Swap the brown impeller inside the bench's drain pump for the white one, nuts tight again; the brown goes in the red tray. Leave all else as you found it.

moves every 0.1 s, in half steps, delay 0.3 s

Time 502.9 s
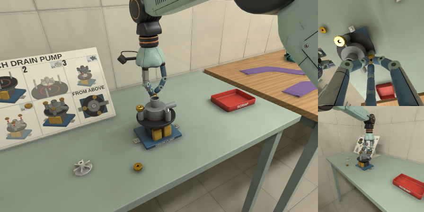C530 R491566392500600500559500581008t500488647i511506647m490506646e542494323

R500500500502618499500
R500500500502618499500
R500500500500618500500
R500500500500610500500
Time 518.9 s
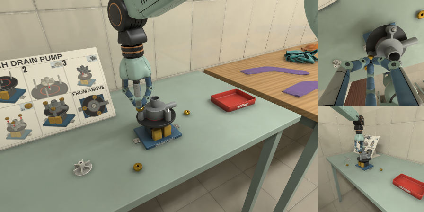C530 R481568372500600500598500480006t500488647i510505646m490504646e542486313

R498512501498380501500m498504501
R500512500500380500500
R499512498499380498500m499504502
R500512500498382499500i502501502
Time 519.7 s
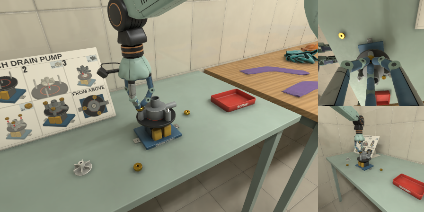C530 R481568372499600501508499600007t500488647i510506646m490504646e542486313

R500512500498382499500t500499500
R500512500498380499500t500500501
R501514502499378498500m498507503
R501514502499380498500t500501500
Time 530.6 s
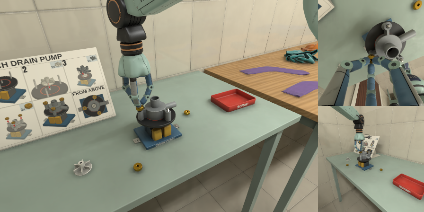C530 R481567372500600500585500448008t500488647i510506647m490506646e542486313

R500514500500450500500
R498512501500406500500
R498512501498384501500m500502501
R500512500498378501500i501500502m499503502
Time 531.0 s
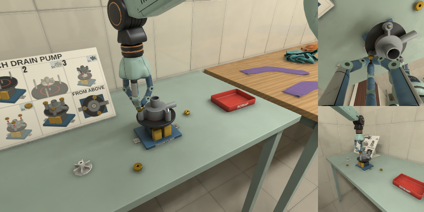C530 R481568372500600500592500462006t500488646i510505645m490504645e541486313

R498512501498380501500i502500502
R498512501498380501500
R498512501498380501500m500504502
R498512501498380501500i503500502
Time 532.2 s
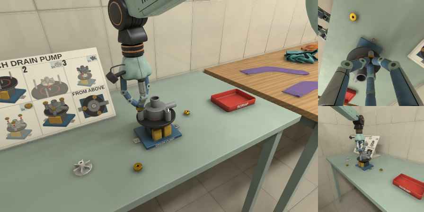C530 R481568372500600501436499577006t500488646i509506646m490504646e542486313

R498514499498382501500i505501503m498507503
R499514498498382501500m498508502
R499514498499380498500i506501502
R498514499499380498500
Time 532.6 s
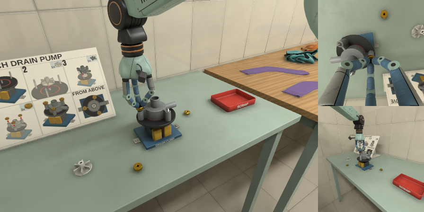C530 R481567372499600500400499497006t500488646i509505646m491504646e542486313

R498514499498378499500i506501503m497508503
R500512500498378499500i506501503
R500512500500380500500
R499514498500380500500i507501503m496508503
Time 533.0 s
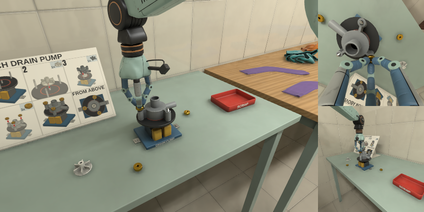C530 R481568372500600500440500420006t500488646i510506646m491505646e542486313

R499514498499380498500
R500512500499388498500m495508503
R500504500498432501500
R500494500498482501500
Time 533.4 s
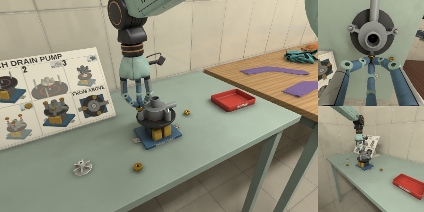C530 R481567372500600500526500403007t500488646i510506646m491506646e542486313

R500494500500544500500m496503502
R500496500502592499500i502500501m501495499
R500498500502614499500i496499498m503493498
R500500500500620500500i495499498
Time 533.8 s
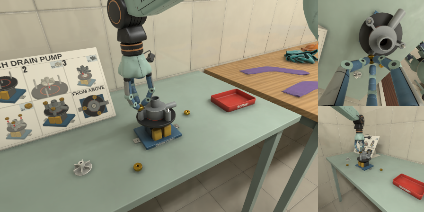C530 R481567372500600500540500408015t500488646i515507649m487513649e542486313

R500500500500620500500
R500500500500620500500
R500500500502620499500
R500500500502618499500
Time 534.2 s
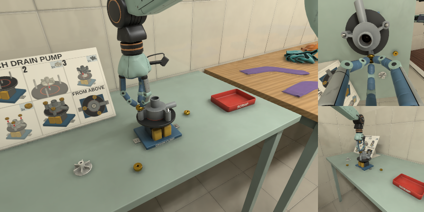C530 R481566372500600500455500411009t500488647i512506647m489506647e542486313

R500500500500618500500
R500500500500618500500
R501500502500620500500
R500502500500610500500
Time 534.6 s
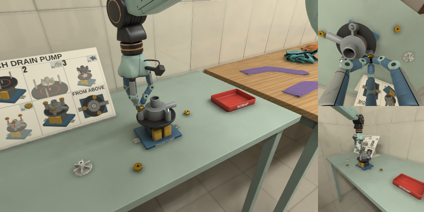C530 R481566372500600500402500479009t500488647i511506647m489506647e542485313

R500512500500568500500
R500518500500514500500
R500514500500454500500
R501514498498406499500i499500499
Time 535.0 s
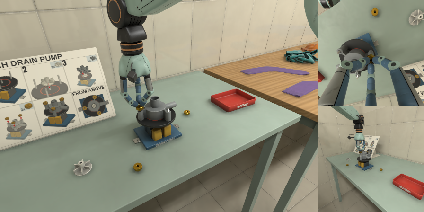C530 R481567372500600500414500551008t500488647i511506647m490506647e542486313

R499512498498384499500i498500499m499501501
R499512498498378499500i498499499
R501512498498378499500
R502512499498380499500i497498499m499502502
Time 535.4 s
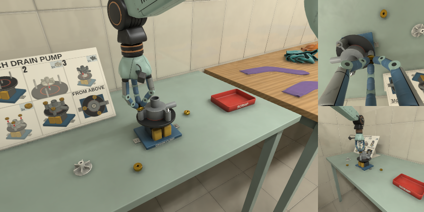C530 R481568372500600500400500498009t500488647i512507647m490505646e542486313

R502512499498378499500
R500512500498378501500
R500512500500378500500i497498498
R501512502499378498500i496498498m498503502
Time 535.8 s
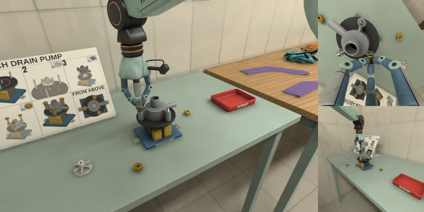C530 R481568372500600500439500421009t500488647i512507647m490505646e542486313

R501512502499378498500i496497498
R501510502499388498500i495497498m498503503
R501502502500428500500
R501494502500478500500t500494500i501500498m492506503
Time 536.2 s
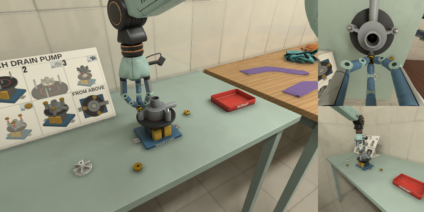C530 R481568372500600500525500403009t500488647i512507647m490505646e542486313

R500494500500532500500t500487500i509504498m484511502
R498496499500570500500i511506499m485509500
R498498501500586500500i510505501m493503499
R500498500502590499500i505503501m499499498
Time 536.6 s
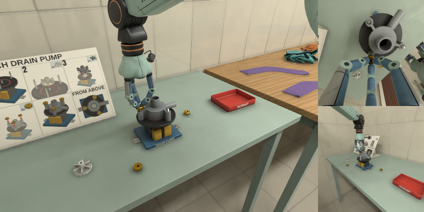C530 R481567372500600500542500409017t500483647i512507645m484510648e542486313

R500498500501590498500m502498499
R500498500500584500500
R501500502500552500500
R502500499500520500500
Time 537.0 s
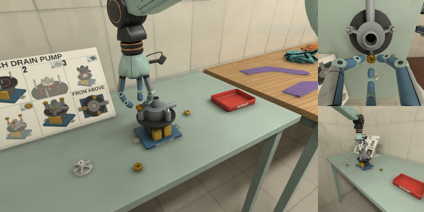C530 R481566372500600500487500401035t500475647i521512646m477513647e542485313

hold
R500500500
hold
hold
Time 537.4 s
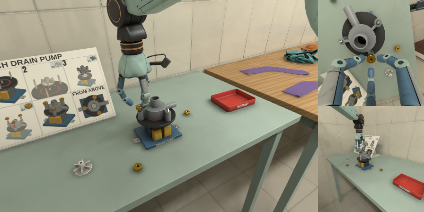C530 R481566372500600500456500410034t500475647i521512646m478513647e542485313

R500510500
R500518500
R498522501
R498520501t500505500i496498501m505497500
R500512500i492495501
Rt500505500i496498500m505497500
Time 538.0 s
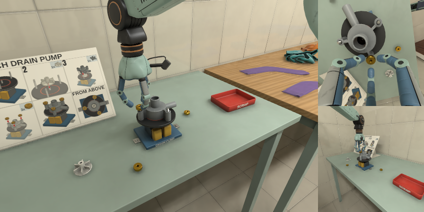C530 R481568372500600500456500410034t500475647i521512646m478513647e542486313

Rt500505500i495497500m505497500
Rt500505500i499499499m505497500
Rt500502499i495497498m503498498
Rt500504497i491495495m506496496
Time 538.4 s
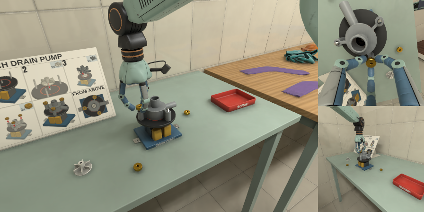C530 R481571372500600500456500410024t500480647i517510647m483510647e541487313

R499502498t500507496i488493494m509495494
R500500500500492500500
R500498500500452500500i490494495m508496496
R500498500500408500500
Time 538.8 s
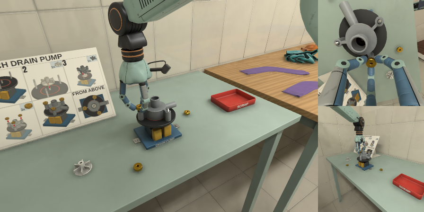C530 R481571372500600500456500410020t500481646i516509647m485509646e541486313

R500498500498390501500i489494495m508496496
R500494500498392501500t500508496i488493494m510495495
R498482501500434500500t500509496i487492493m511494495
R497470497500478500500t500510496i486491493m512494494
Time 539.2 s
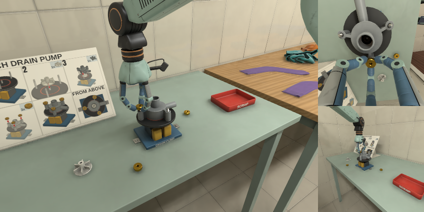C530 R481571372500600500501500400019t500482646i515509646m485508646e541486313

R485472477500512500500t500508497i488493494m510495495
R467482453500534500500t500506497i490494495m508496496
R452502431500554500500
R447526420500566500500t500508497i489493495m509495496
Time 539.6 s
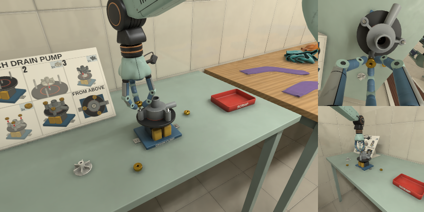C530 R480567372500600500540500408019t500482646i515509646m485508646e541486313

R451558427500572500500t500509496i488492494m511495495
R460582443500572500500t500510496i486492493m512494494
R475598464500572500500
R485604477500574500500
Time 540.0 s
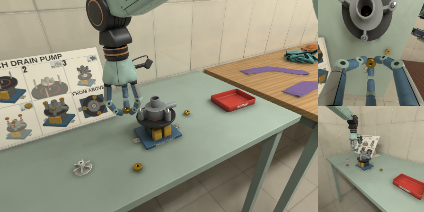C530 R471567358500600500505500400019t500482646i515509646m485508646e539484308

R492594488500574500500
R496578495501568502500
R501558498501548502500
R501540498500528500500
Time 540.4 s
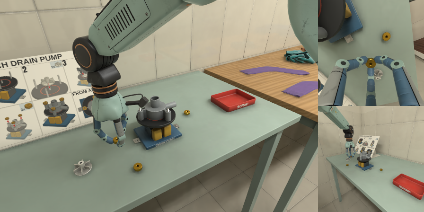C530 R465591349501600500445500416019t500482646i515509647m485508646e530490309

R500520500500512500500
Rt500506497i491493495m508496496
Rt500507497i490493495m509496496
Rt500509496i488492494m510495495
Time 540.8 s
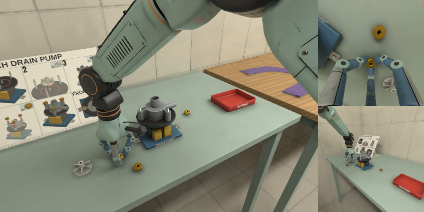C530 R464601348500600500422500437019t500482646i515508646m485508646e528493311

Rt500507497i491494495m508496496
Rt500502499i497498499m503499499
Rt500499500i501501500m499501500
Rt500497500i503502500m497502500
Rt500495500i504503500m495503500
hold
Rt500495501i504502501
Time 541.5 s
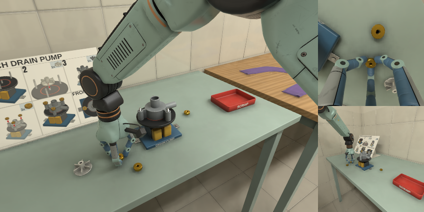C530 R464602349500600500422500438021t500481646i516509646m484509646e528493311

Rm497502501
R502500499500502500500t500490501i510506501m491505501
R502478499500520500500t500487502i513507502m489507502
R502450499500538500500t500487501i513507501m489507501
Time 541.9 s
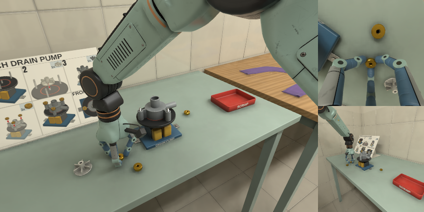C530 R464602349500600500422500438026t500478645i518510645m481510645e528493311

R503420503500546500500t500497501i504502501m496502501
R507398508500548500500t500502500i499500500m501500500
R514386519500550500500t500504500
R525386528499548498500m502499500
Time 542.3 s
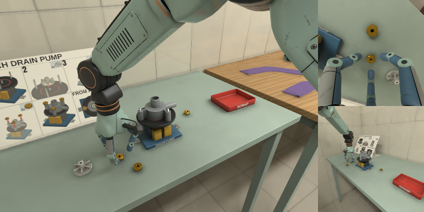C530 R465594348500600500411500454052t500465647i530517647m471517647e530491309

R540394544499548498500
R555408559499548498500
R567434572500548500500
R576458582500550500500
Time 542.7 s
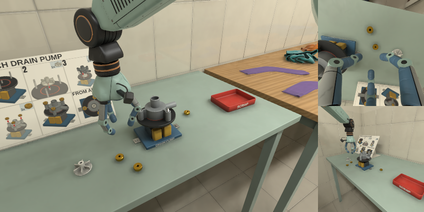C530 R471567355500600500400500495047t500468647i528516647m473516647e539482306

R573482578499548498500
R565496570501548498500
R543510548501548498500
R524516526502544499500
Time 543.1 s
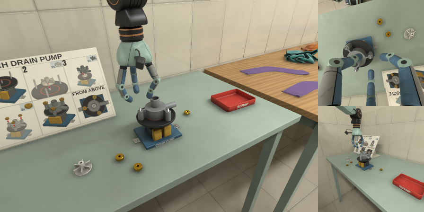C530 R486556372499600500405499532047t500469647i528516647m473516647e546481310

R510512512502528499500
hold
R500502500
hold
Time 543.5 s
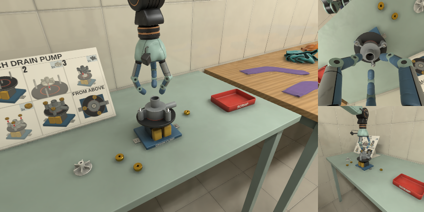C530 R493559379500600500419500559047t500469647i528516647m473516647e548483313

hold
hold
R502524499
R502546499
R500548500
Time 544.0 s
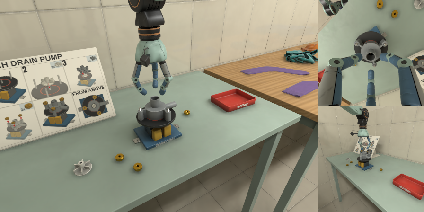C530 R493559379500600500420500559047t500469647i528516647m473516647e548483313

R500540500t500507500i494497500m505497500
R500524500t500513500i489494500m511494500
R500508500t500512500i489494500m511494500
Rt500504498i495497498m505497498
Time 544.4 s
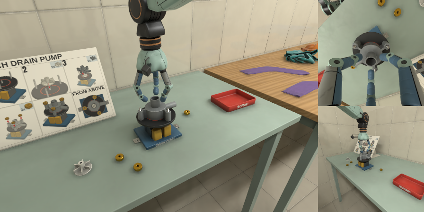C530 R493567379500600500420500559047t500469647i527516647m473516647e547484314

Rt500508496i490494494m510494494
Rt500514492i482489489m518489489
R500498500t500516492i480488488m520488488
R500488500t500516492
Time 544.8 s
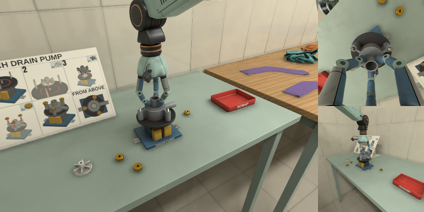C530 R493570379500600500420500559029t500478647i520512647m481512647e547484314

R500476500i480488489
R500466500t500516493m520488489
R500460500t500517492i479487488
R500458500m521488488
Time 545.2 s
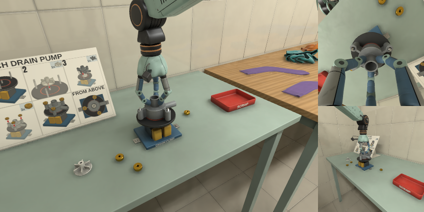C530 R493569379500600500420500559026t500479645i518511645m482510645e547484314

R504458501
R525464499
R552468499
R585482500
